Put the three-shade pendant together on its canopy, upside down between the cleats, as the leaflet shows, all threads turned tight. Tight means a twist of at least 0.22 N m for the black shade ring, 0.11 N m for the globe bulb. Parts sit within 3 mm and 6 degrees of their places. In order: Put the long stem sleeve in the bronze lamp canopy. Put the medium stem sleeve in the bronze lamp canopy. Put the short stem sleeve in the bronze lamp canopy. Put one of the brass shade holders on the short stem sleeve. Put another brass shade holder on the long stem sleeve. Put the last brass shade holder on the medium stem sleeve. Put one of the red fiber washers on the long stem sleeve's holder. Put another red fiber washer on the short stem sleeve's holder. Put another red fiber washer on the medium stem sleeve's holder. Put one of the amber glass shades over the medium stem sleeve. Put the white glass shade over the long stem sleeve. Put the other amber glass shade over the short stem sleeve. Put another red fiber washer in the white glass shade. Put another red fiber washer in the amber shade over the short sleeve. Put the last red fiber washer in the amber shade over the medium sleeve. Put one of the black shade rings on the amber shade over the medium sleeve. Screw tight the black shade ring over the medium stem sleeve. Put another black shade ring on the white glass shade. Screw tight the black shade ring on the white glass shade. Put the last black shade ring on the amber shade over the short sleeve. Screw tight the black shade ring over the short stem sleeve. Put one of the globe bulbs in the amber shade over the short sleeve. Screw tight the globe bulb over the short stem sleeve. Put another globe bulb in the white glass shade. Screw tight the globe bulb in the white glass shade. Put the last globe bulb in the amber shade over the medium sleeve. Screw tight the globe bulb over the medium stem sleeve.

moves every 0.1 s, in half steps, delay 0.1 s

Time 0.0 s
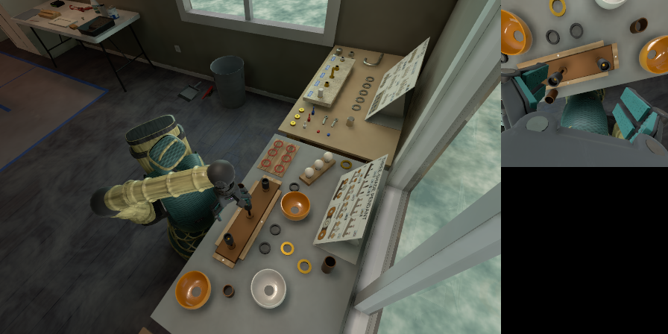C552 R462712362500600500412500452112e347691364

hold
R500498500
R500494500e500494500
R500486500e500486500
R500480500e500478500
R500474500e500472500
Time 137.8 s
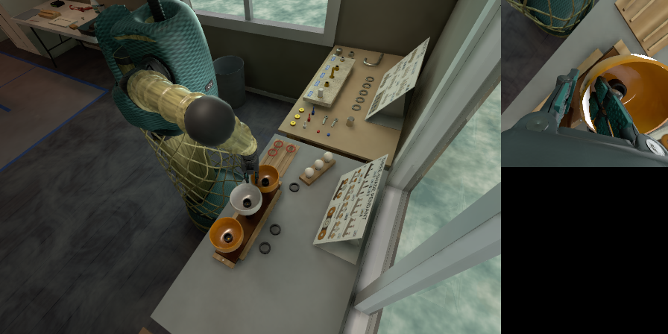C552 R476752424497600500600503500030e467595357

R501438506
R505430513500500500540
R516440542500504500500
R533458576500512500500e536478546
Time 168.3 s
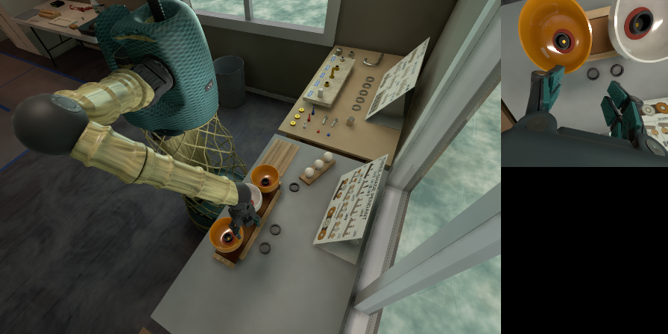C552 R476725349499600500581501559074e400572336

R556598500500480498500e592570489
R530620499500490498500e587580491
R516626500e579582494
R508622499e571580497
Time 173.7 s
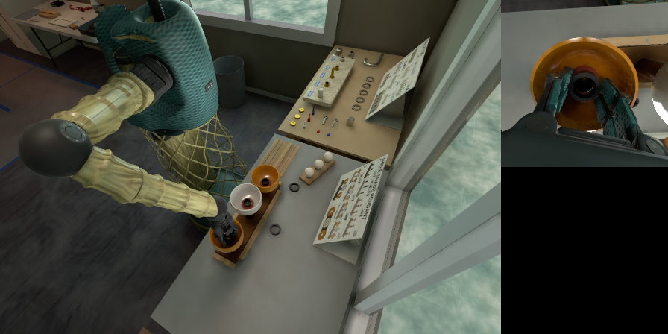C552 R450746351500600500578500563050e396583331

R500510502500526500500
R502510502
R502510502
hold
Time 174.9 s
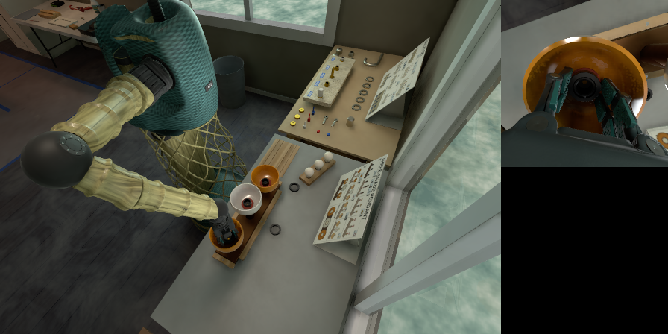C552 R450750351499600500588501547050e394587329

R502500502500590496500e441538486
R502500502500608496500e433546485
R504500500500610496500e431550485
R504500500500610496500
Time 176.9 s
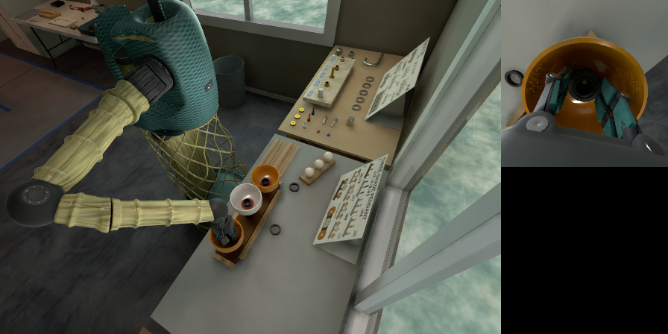C552 R450750351499600500401499517050e357621325

R500500498500604496500e480520504
R500500498498582498500
R500500498498542498500
hold
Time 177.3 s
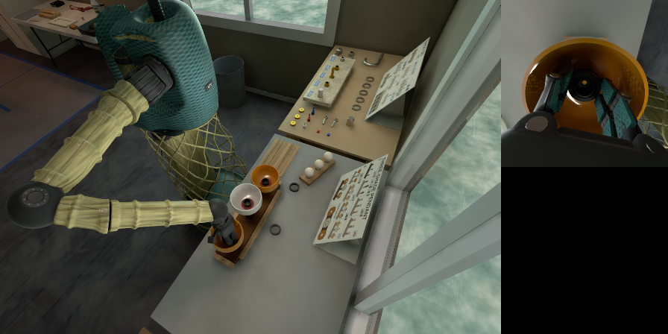C552 R450750351500600501432500573050e355623325

hold
R500500498498500500512
hold
hold
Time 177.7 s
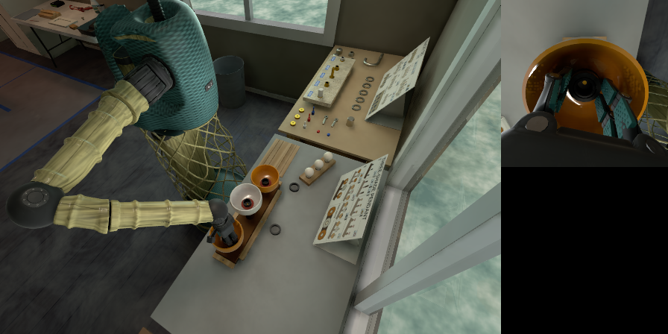C552 R450750350500600500433500574058e355624325

hold
R500498502498492500500e492508501
R500498502498454500500e498504502
R500500502498416502500
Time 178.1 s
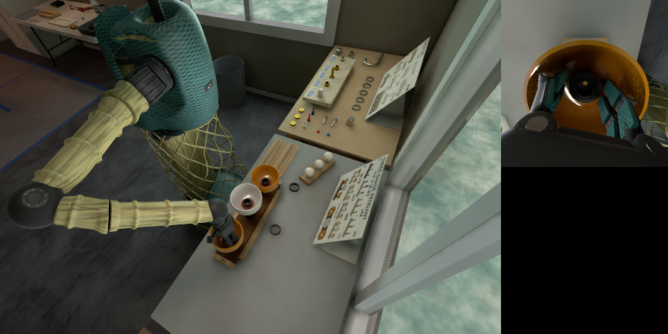C552 R450750350500600500428501570062e354624325

R502498500498398502500
R502498502500394502500e514484497
R500500502500396502500
R500500502500396502500
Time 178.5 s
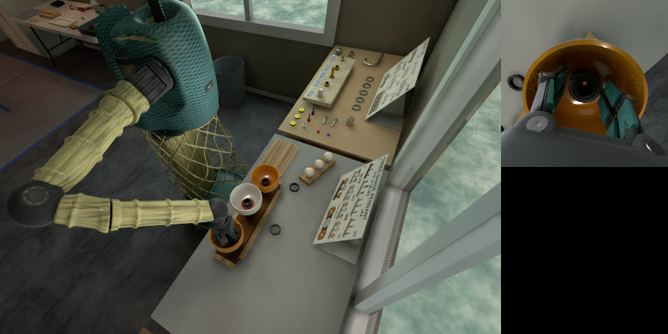C552 R450750351500600499400500502062e356622325

R500500500498396502500e512486499
R502498502498398502500
R502498502500396502500
R500498502500396502500e522472498
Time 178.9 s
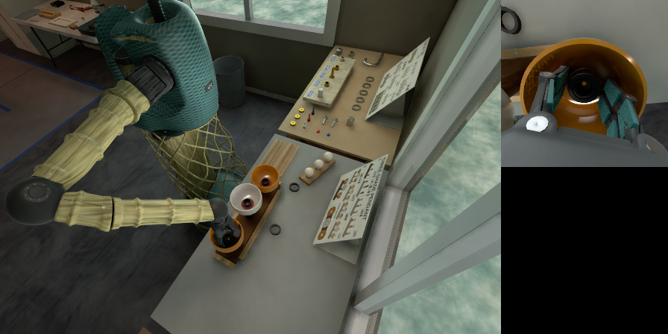C552 R450750351500600499427499432062e360618324

R502500500500394502500
R500500502500392502500e528468499
R500498502498392502500
R500498502500392502500e536462502
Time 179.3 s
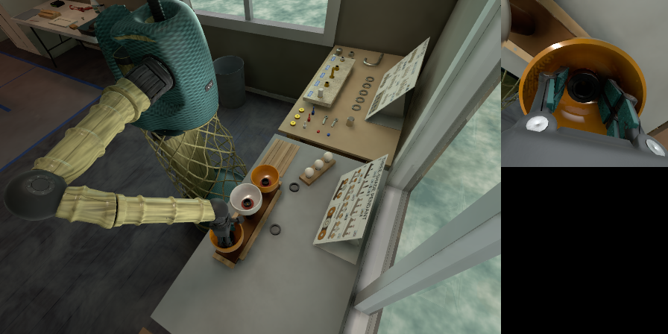C552 R450751351500600499498499400062e366611324

R502498500500392502500
R502500502500392502500e546460505
R500498502498392502500
R500498500498392502500e554454507
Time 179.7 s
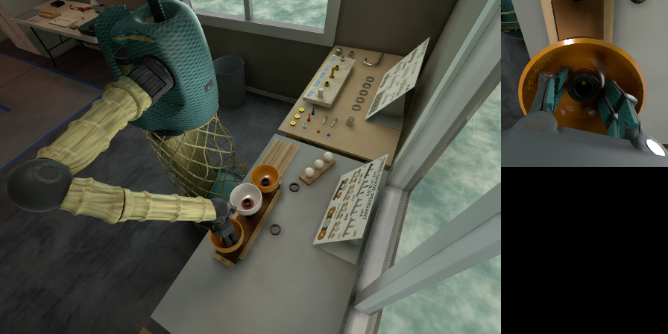C552 R450751351500600499571499429062e375603325

R502498500500390502500
R500500502500388502500e565452513
R502498502500386502500e565456517
R500498502500386502500
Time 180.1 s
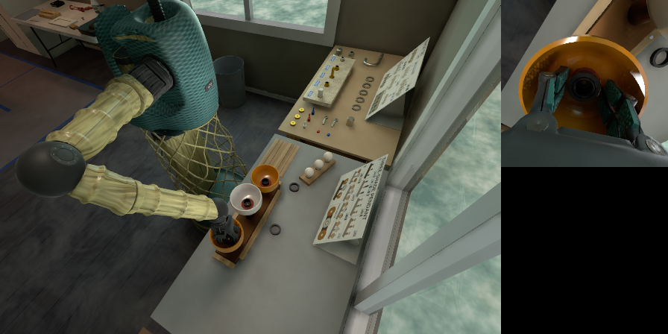C552 R450751351500600499600500504062e388592327

R500498502500386502500e580452524
R502498502500390502500
R502500502500406502500
R500500502500428500500e560474524
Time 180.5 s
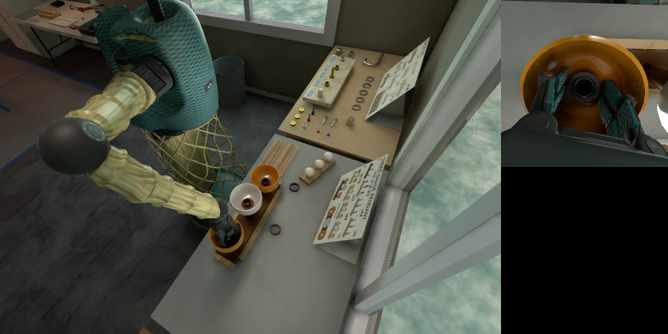C552 R450750351500600499565501576062e405582332

R498498500500458500500
R498498500500484500483
hold
hold
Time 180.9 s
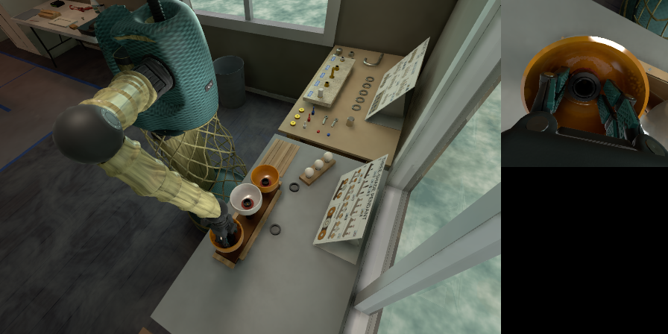C552 R450750351501600499542500591053e414578336

hold
R502500502500504500500
R502500502500540500500e460518482
R502500502500586498490
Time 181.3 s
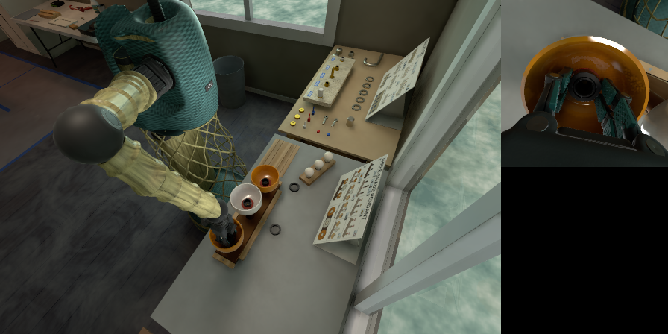C552 R450750350500600499546501589051e414578336

R500500502500610498500e401548464
R500500502500616498500
R502500502500614496500e414552475
R502500502500614496500e414554477
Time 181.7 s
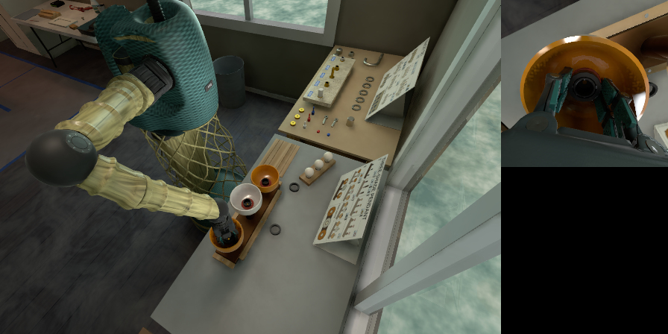C552 R450750350499600499596501529051e397587329

R502500502500614496500e418554480
R502500502500614496500
R502500502500612496500e431550489
R502500502501610494500
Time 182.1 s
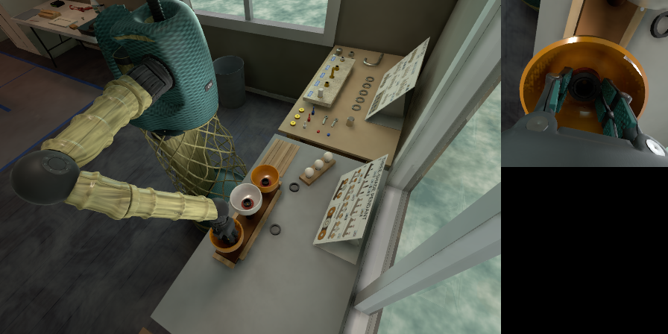C552 R450750351499600499586501449051e383597326

R502500500501608494500e436552494
R502500500500606496500e446548495
R502500500498608496500e450546497
R502500500498608498500e456546500
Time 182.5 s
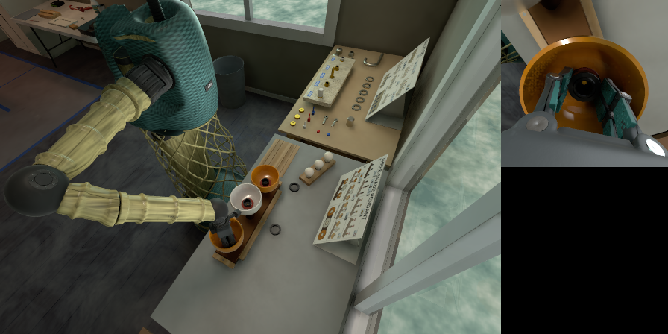C552 R450751351499600500522500402051e370607324

R502500500498606498500
R502500500498606496500
R502500500498606496500e472530501
R502500500500608498500
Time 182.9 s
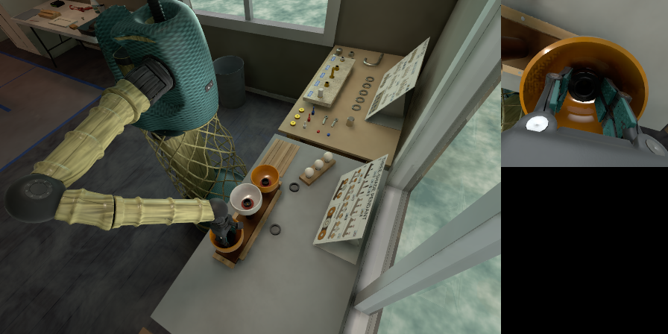C552 R450751351500600499446499416051e362615324

R502500500500608498500e480528502
R502500498500606498500
R502500498500604496500
R502500498500602496500
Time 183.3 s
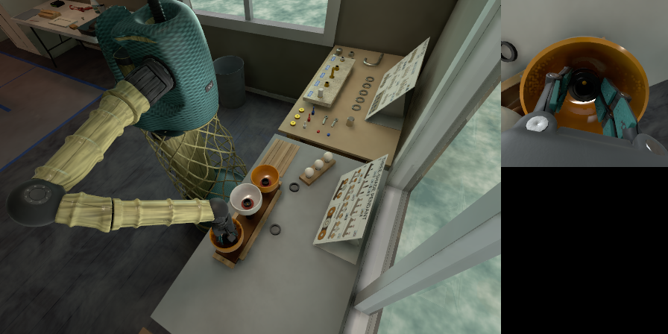C552 R450751351499600499402499480051e358620324

R502500498500602496500
R502500498500602496500
R502500500500604496500
R502500500498602496500
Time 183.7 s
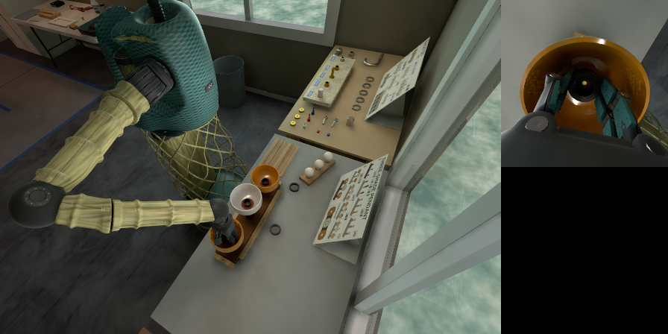C552 R450751351499600500415499553051e357623325

R502500500498576496500
R502500500498536496500
hold
hold
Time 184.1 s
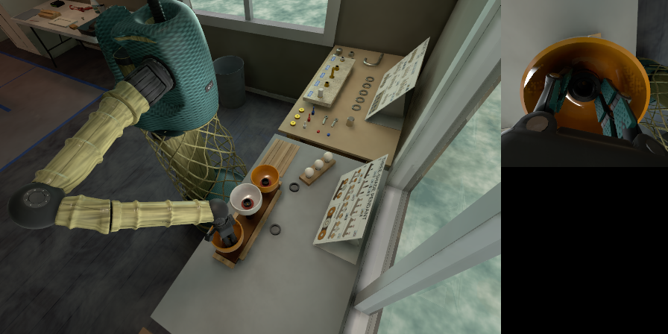C552 R450751351500600500447500585051e355624325

R500500500498498498511
hold
hold
R500500502498500500500
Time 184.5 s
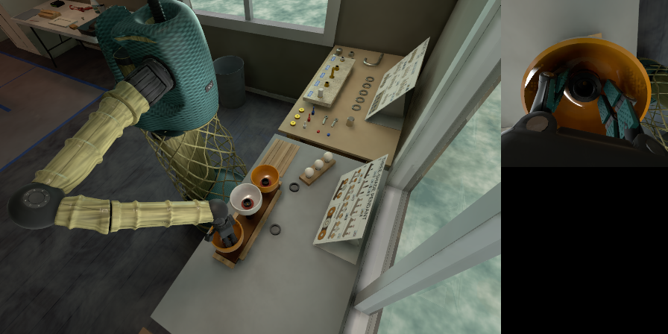C552 R450751351500600500446500584062e355625325

R502498502498490500500
R502498502498454500500e500502500
R500498500498416500500
R498500500498400502500
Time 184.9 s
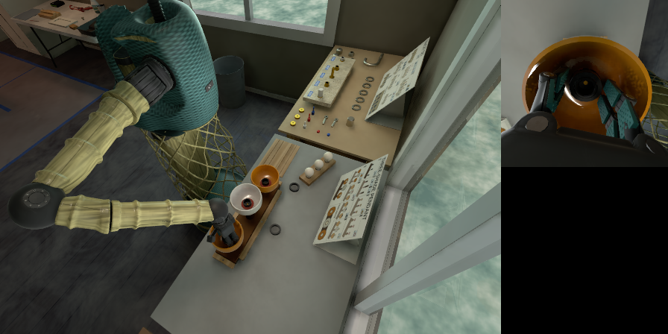C552 R450751351501600499428501570062e355625325

R500500500498398502500
R502500502500398502500e508490499
R502498502500396502500
R500498502498396502500
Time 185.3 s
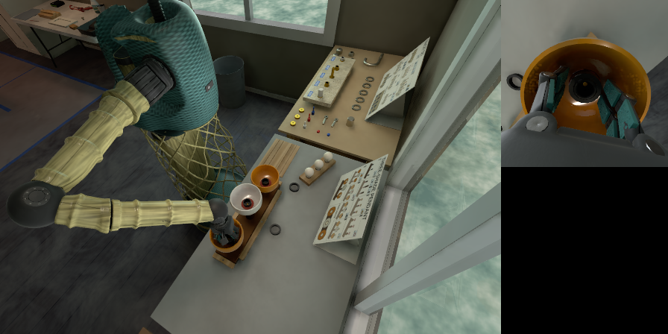C552 R450751351501600499400501501062e356622325

R500498502498396502500e516480498
R500500502498396502500
R500498500498394502500e522474498
R500498500498392504500e524474498
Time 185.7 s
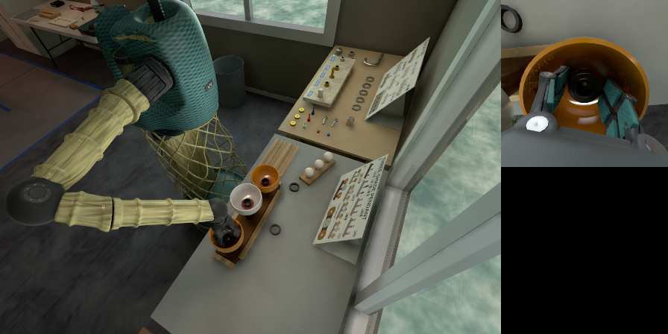C552 R450751351501600499428500430062e359618324

R500498502500392504500
R500500502500394502500
R502498500498392502500e536460500
R500500502498392502500
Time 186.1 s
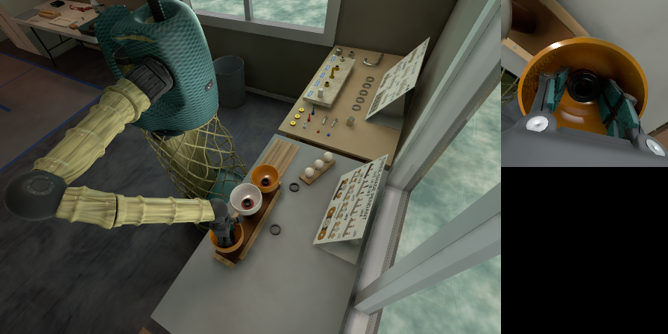C552 R450751351501600499500499400062e366612324

R502498502500392502500e544456502
R502498500500392502500e546454505
R500498502498392502500e554454507
R500498502498390502500e561452510
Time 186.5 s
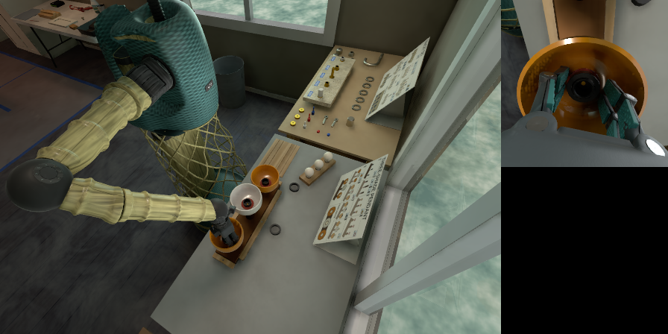C552 R450751350501600499573499431062e375602325

R500498502498386504500e569450513
R502498500498386504500
R500500502500386502500e575450518
R500500502500386502500
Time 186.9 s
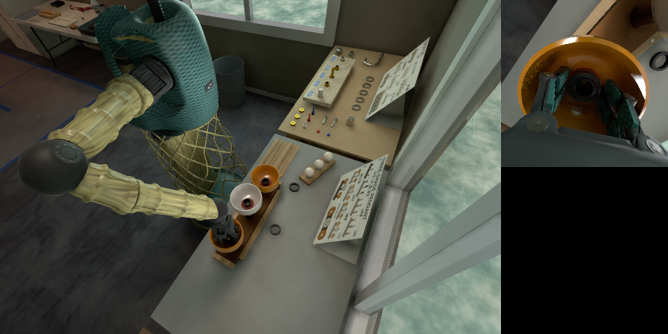C552 R450751351501600498600500509062e390591327

R500500502498386502500e588452527
R502498502498404502500e580460528
R502498502500428502500e562470524
R500498500500460502500
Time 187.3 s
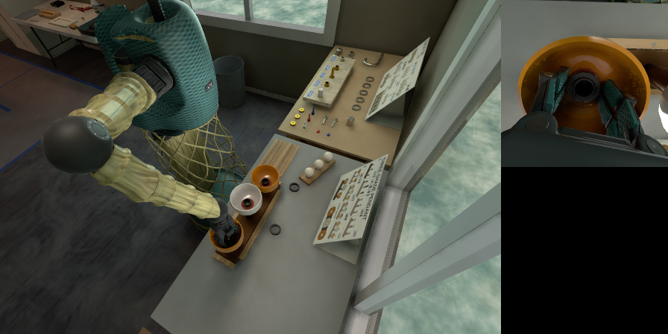C552 R450751351501600498566501575062e407582333

R498500500500488500483
R500500500500498500500
hold
R502498502
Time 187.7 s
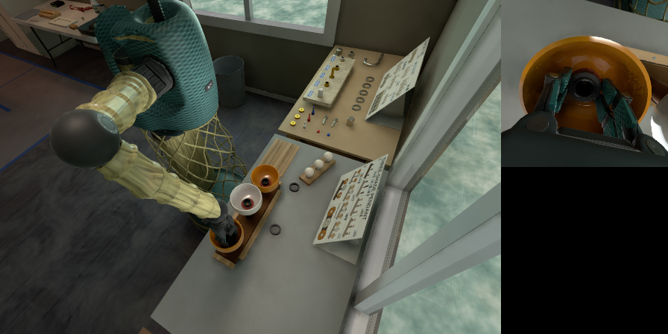C552 R450751350501600499557501582052e412580335

R502498502500506500500
R500498502500544498500
R500498502500588498490e417538470
R500498502502610498500e401550466
